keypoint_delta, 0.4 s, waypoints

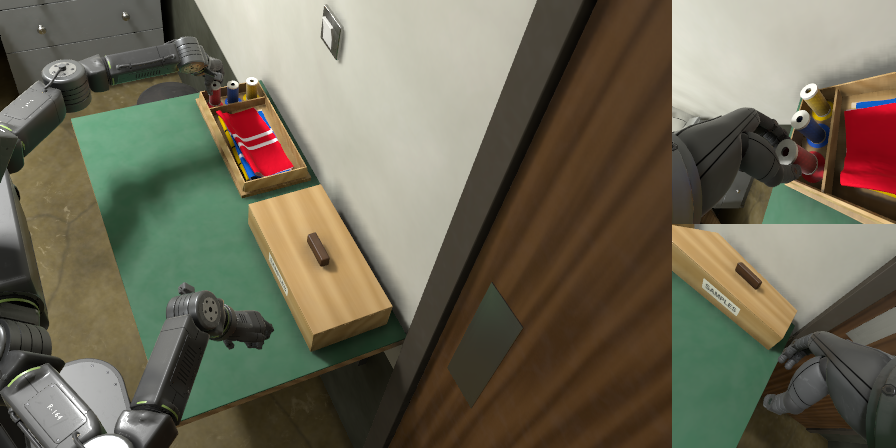R -42 1183 649, 0 100 0, 91 0 41, 45, tips 13 11 104, 20 68 105, 5 68 106, -8 34 55, -18 33 50. L -192 1255 1455, 2 100 3, -34 3 -94, 24, tips 13 -18 104, 19 -57 105, 5 -54 105, -8 -35 47, -18 -35 43. Base. Camera 1335, 9 78 62, 99 -11 0

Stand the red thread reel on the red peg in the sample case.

R499500500497500499506499502t500499500m500500500r500500500l500500499 L500512499505500516495500488t500481495i499511497m501507498r500499500l501501501
